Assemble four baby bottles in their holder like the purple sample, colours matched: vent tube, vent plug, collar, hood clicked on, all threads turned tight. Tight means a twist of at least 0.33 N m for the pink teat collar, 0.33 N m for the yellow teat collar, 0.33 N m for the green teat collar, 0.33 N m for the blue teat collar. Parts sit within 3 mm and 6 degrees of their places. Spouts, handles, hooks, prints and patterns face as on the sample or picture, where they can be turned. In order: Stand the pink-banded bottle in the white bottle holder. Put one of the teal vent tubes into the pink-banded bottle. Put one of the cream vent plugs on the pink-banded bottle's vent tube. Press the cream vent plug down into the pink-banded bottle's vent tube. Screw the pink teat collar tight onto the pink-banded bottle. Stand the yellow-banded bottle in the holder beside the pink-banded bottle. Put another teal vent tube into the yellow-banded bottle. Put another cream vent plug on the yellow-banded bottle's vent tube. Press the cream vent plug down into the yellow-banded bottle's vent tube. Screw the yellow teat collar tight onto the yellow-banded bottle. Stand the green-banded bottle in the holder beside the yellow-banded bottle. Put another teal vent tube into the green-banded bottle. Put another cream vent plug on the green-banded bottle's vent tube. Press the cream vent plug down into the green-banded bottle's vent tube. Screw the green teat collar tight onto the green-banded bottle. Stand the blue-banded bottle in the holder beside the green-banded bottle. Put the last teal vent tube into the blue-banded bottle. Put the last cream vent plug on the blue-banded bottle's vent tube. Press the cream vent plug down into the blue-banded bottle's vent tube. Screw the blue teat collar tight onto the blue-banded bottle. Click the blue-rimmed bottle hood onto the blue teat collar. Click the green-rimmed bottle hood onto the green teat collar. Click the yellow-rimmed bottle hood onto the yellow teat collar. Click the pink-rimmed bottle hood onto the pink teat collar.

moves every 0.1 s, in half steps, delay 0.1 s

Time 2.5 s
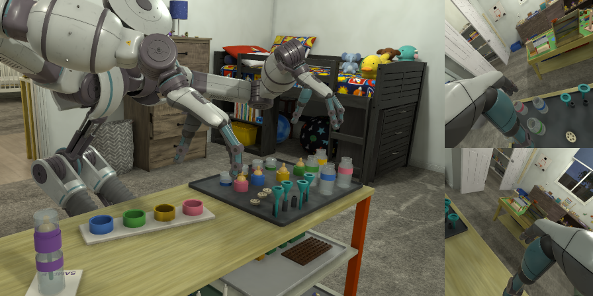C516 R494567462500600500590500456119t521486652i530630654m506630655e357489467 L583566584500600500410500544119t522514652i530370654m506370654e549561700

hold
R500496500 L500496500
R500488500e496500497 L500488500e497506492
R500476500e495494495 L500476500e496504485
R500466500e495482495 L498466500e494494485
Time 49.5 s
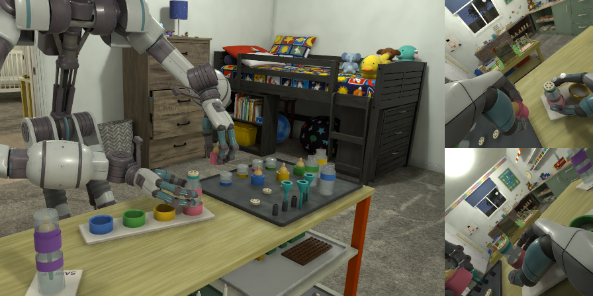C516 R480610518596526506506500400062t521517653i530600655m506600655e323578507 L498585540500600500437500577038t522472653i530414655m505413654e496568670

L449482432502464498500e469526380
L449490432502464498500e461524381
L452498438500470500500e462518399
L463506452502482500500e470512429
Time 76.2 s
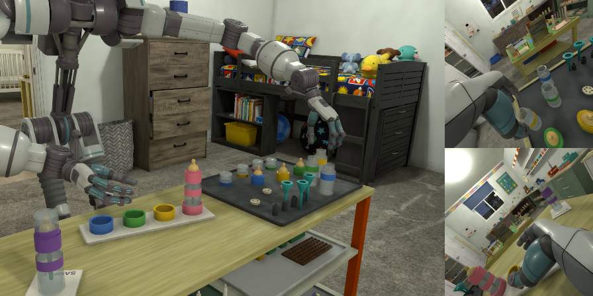C516 R438603506596526506506500400072t521511654i530604655m506605654e285555498 L598592610500600500432500573068t521486653i530398655m505398654e515497714

L502576500
L500568500
L500546500
L498522500
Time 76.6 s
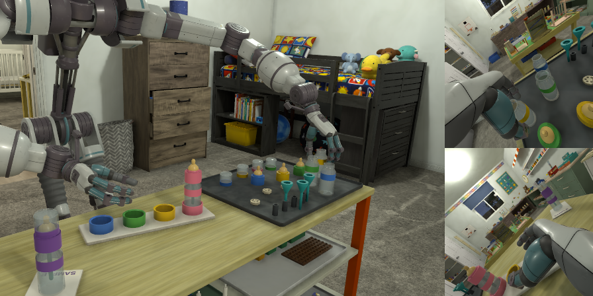C516 R438603506596526506506500400072t521511654i530604655m506605654e285555498 L599607610500600500432500573068t521486653i530398655m505398654e516503709

hold
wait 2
Lt500498500i500502500m500501500
Lt500495500i500505500m500505500
hold
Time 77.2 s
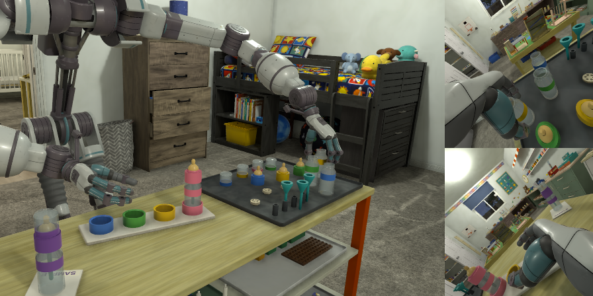C516 R438603506596526506506500400072t521511654i530604655m506605654e285555498 L598607610500600500432500573068t521486653i530398655m505398654e516503709

Lt500496500i500505500m500505500
Lt500496500i500505500m500505500
Lt500496500i500505500m500505500
Lt500496500i500505500m500505500
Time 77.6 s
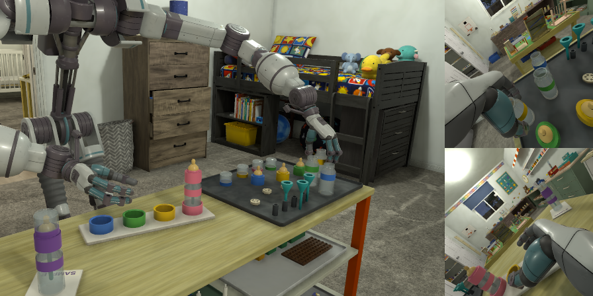C516 R438603506596526506506500400072t521511654i530604655m506605654e285555498 L598607610500600500432500573057t522481653i530404655m505404654e516503709

Lt500496500i500506500m500505500
Lt500496500i500505500m500504500
Lt500496500i500506500m500504500
Lt500495500i500506500m500504500
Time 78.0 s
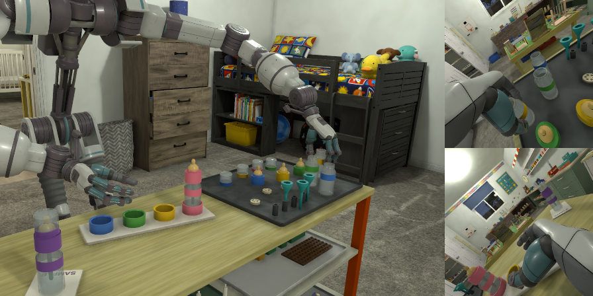C516 R438603506596526506506500400072t521511654i530604655m506605654e285555498 L598607610500600500432500573045t522476654i530411655m505410654e516503709

Lt499500500i500501500m500505500
Lt500491499i500505499m500501500
Lt501482496i499510497m501503498
L500498500t502474494i499515496m501505498
L500486500m501507498
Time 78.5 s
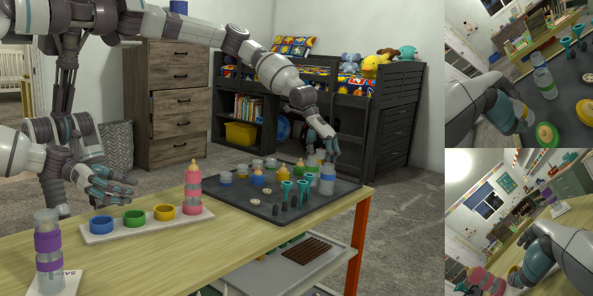C516 R438603506596526506506500400072t521511654i530604655m506605654e285555498 L598607610500600500432500573042t521475654i530414655m506412654e516503709

L498468500t502476495i500517496m500509498
L486444496e495474518
L471426490500502500500
L450420481500506500500
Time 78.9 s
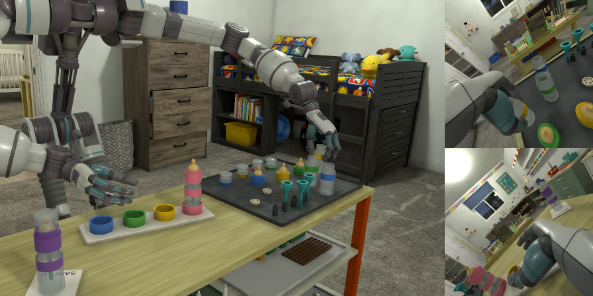C516 R438603506596526506506500400072t521511654i530604655m506605654e285555498 L597601610500600500432500573040t521474653i530414655m506412654e516500712

L429430475502508502500
L416442467500510502500
R500500500 L409452460500510502500
L403468458500510502500
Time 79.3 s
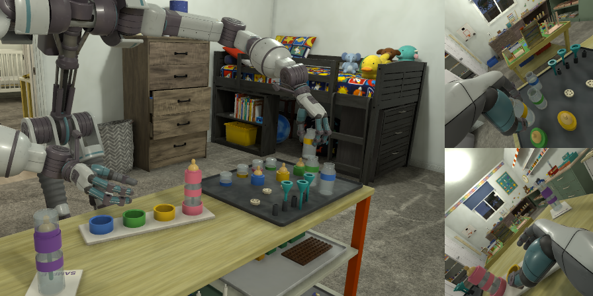C516 R438603506596526506506500400072t521511654i530604655m506605654e285555498 L584586605501600500436501577040t521474653i531414655m505412654e512495719

L402476453500512502500
L402486451500512502500
L403490447500510502500e508496487
L403496445500510502500
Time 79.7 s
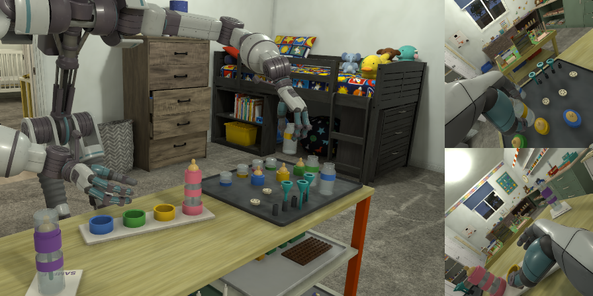C516 R438603506596526506506500400072t521511654i530604655m506605654e285555498 L563580595500600500442500581040t521474653i531414655m505412654e511494721

L405500444500512500500
L405504444500512500500
L405504442500512502500
L405506444500510502500
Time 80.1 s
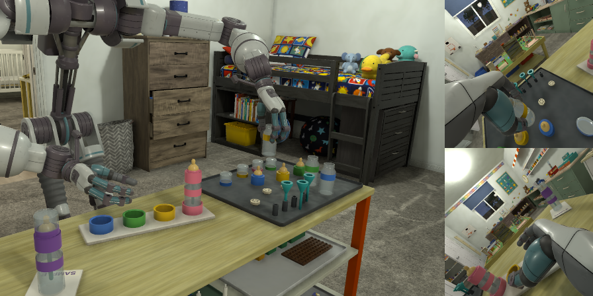C516 R438603506596526506506500400072t521511654i530604655m506605654e285555498 L540580582501600500449501586040t521474653i531414655m505412654e514496715

L405506442500510502500
L405506442500512502500e522516449
L405504442500512500500e523516443
L405502444500510500500t503475494i499516496e523518441
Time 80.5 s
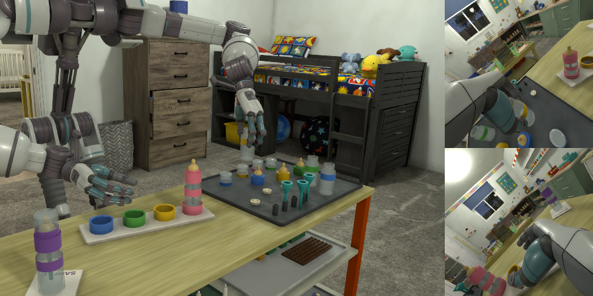C516 R438603506596526506506500400072t521511654i530604655m506605654e285555498 L522581571500600500456500590040t521474653i531414655m505412654e518499707

L403504443500510502500
L405502442500512502500
L407502442500512500500
L407502442500512500500e516526415
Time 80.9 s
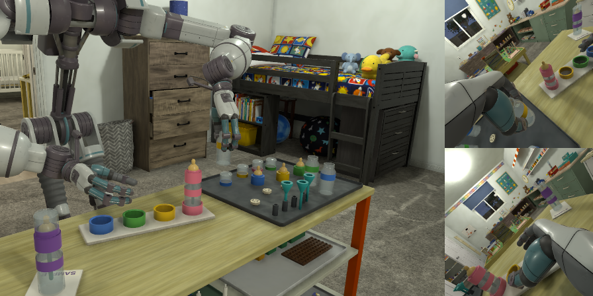C516 R438603506596526506506500400072t521511654i530604655m506605654e285555498 L500582557500600500464500593040t522474653i530414655m505413654e523506689

L408502440500510500500e515524409
L408504436500510500500e512528403
L411508434500512500500e507532400
L418512427500512500500e501534395
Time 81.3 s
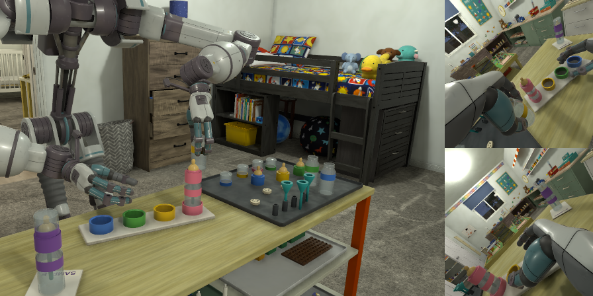C516 R438604506596526506506500400072t521511654i530604655m506605654e285555498 L480583544500600500471500596040t522474653i530414655m505413654e526512669

L426516423500510500500e496534392
L442528415500510502500e489534393
L459534407498510502500e484530399
L473538407498508500500
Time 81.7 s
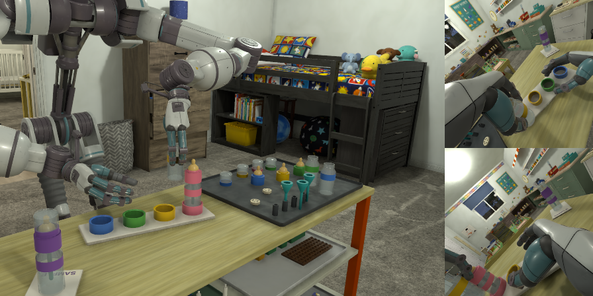C516 R438604506596526506506500400072t521511654i530604655m506605654e285555498 L467586530500600501478499598040t522474653i530414655m505413654e525518651

L486538415498506500500
L493532434
L500520456
L501510478
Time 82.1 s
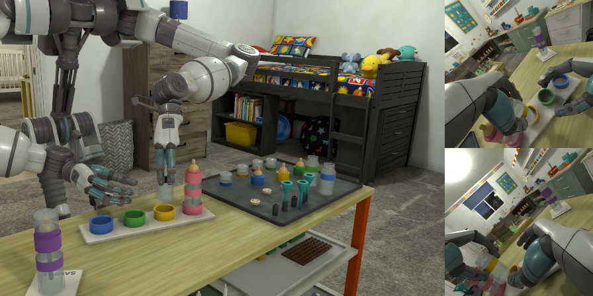C516 R438604506596526506506500400072t521511654i530604655m506605654e285555498 L463594510499600501482499598040t522474653i530414655m505413654e521524633

hold
hold
hold
hold
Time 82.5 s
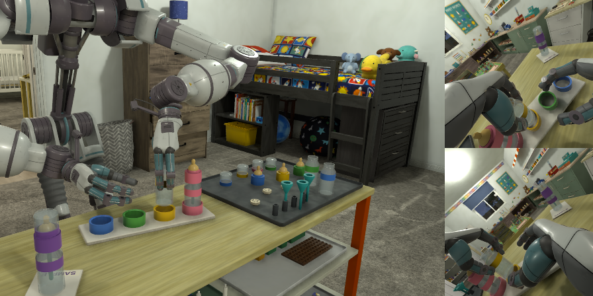C516 R438603506596526506506500400072t521511654i530604655m506605654e285555498 L463595509500600500482500598040t522474653i530414655m505413654e520524632

L500514498
L500528498e495508495
L500536500
L500534500
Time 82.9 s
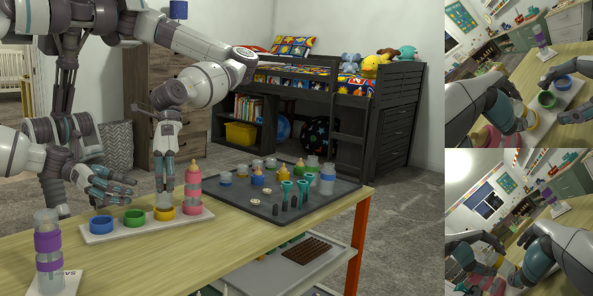C516 R438603506596526506506500400072t521511654i530604655m506605654e285555498 L463599508500600500482500598040t522474653i530414655m505413654e520526632

L500536502
L500530500
L500516500
L500504500
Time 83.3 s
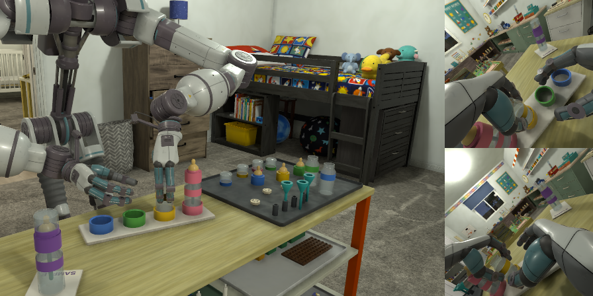C516 R438603506596526506506500400072t521511654i530604655m506605654e285555498 L463605509499600500482500598040t522474653i530414655m505413654e518529632

hold
hold
Lt502481496i499512497m501506498
Lt501494499i500504499m500502499
Lt500501500i500499500m500499500
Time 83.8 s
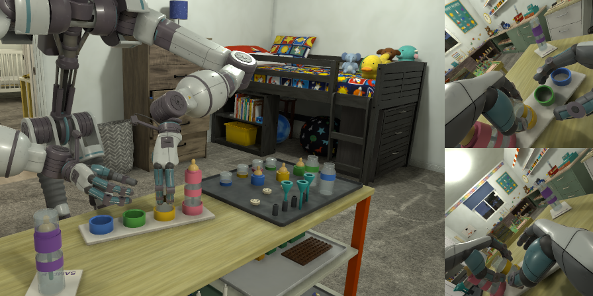C516 R438603506596526506506500400072t521511654i530604655m506605654e285555498 L463606508500600500482500598041t522474653i530414655m506412654e518530632

L500502500500498500500
Li500499500m500499500
L500498500502498500500t500501500m500499500
L500482500t500503500i500497500m500497500
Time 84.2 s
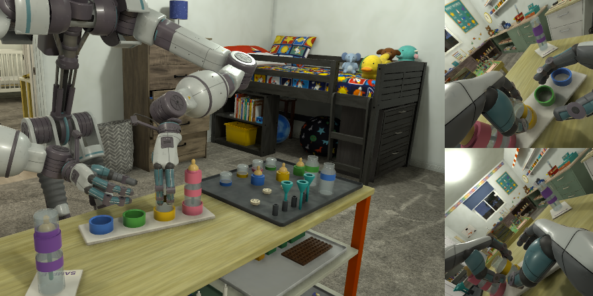C516 R438603506596526506506500400072t521511654i530604655m506605654e285555498 L463606509500600500481500598044t522476653i530412655m505411654e518530632

L500460500t500506500i500492500m500493500e508476497
L500430500t499508500i500489500m500491500e515460496
L506410501t499505500e518450499
L523406511500498500500i499496500e522446517
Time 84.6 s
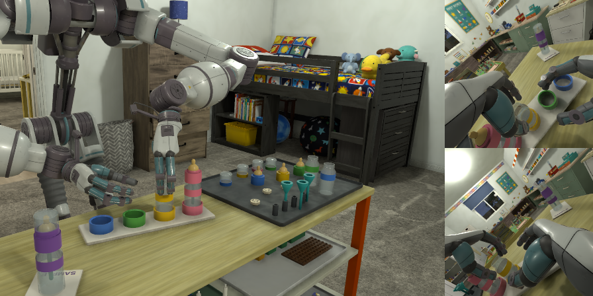C516 R438603506596526506506500400072t521511654i530604655m506605654e285555498 L463595509500600500481500598059t522482654i530403655m505403654e520525632

L547414523e525442538
L574434533500498500500e526448560
L592456538e522456572
L604478535500498500500e515466575
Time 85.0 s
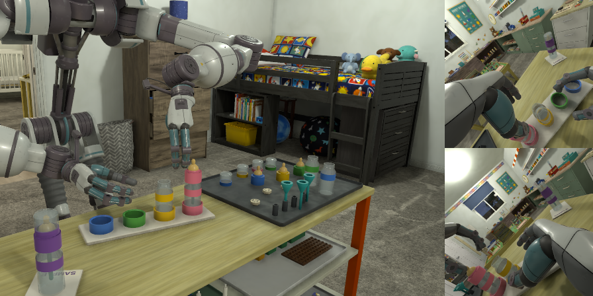C516 R438604506596526506506500400072t521511654i530604655m506605654e285555498 L474579514500600500480500598062t521484654i530400655m505401654e525514639

L609494532e510474568
L609508528502496500500e507484560
L610516524e505488551
L608520520500498500500e502490543
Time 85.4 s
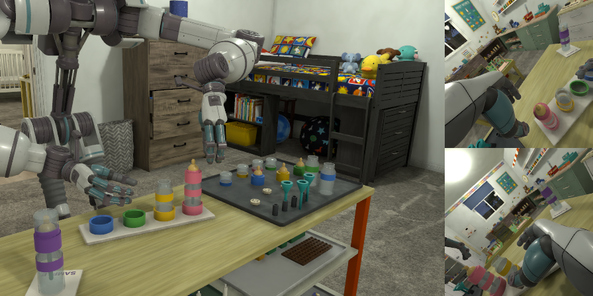C516 R438603506596526506506500400072t521511654i530604655m506605654e285555498 L500579521500600500478500597062t521484654i530400655m505401654e528508657

L609524518500498500500e501494536
L609528518500496500500e500498528
L609528516e501498522
L609528516500496500500e500498516
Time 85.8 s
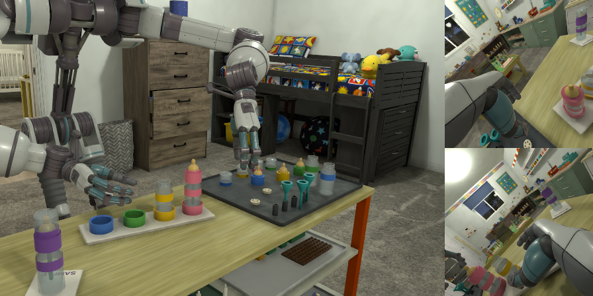C516 R438603506596526506506500400072t521511654i530604655m506605654e285555498 L520583525500600500476500597062t521484654i530401655m505401654e528507662

L607528516e499500510
L603526515498498498500e499502504
L595528514498498498500
L573520511
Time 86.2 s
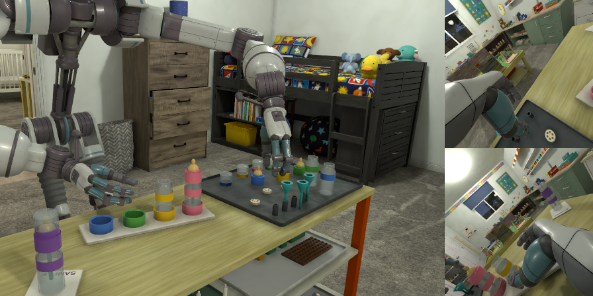C516 R438604506596526506506500400072t521511654i530604655m506605654e285555498 L545590528500600500474500597062t521484654i530401655m505401654e527507664

L552510506500498498500
L524506501
hold
hold
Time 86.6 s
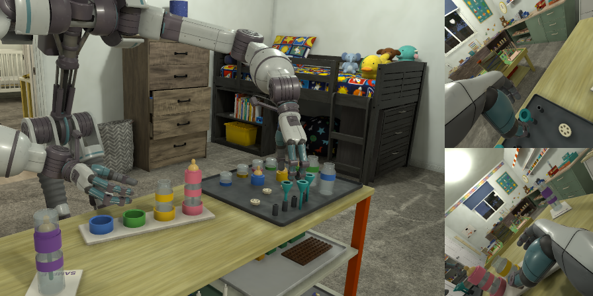C516 R438603506596526506506500400072t521511654i530604655m506605654e285555498 L552592529500600500474500596062t521484654i530401655m505401654e527508663

L500500500500500500500
hold
hold
L498510502t500497500i500502500m500502500
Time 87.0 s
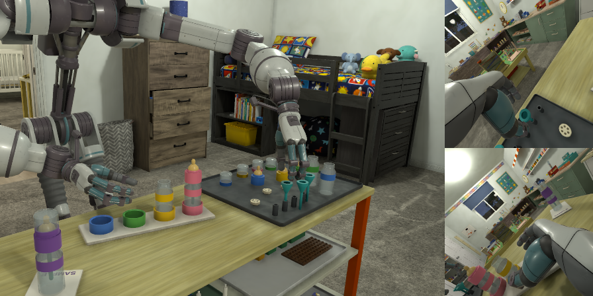C516 R438603506596526506506500400072t521511654i530604655m506605654e285555498 L552592529500600500474500596062t521484654i530401655m505401654e527508663

L496520501t500495500i500505500m500505500
L498532502t500497500i500501500m500501500
L498536502t501490499i500506499m500502500
L500534500t500498500i500502500m500501500
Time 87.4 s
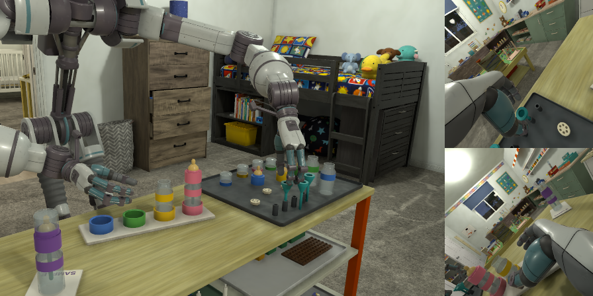C516 R438603506596526506506500400072t521511654i530604655m506605654e285555498 L551597529500600500474500596055t522479653i529404655m505404654e527511663

L500524500t500494499i500506499m500503499
Lt499503500i500499500m500501500
L500504502i500499500
hold
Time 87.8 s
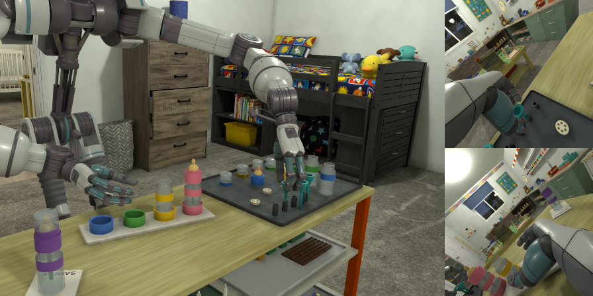C516 R438603506596526506506500400072t521511654i530604655m506605654e285555498 L551601529500600500474500596050t521477653i529406654m505406654e526512662

hold
Lt500498500i500501500m500501500
Lt500495500i500505500m500505500
hold
Lt500496500i500505500m500505500
Lt500496500i500505500m500505500
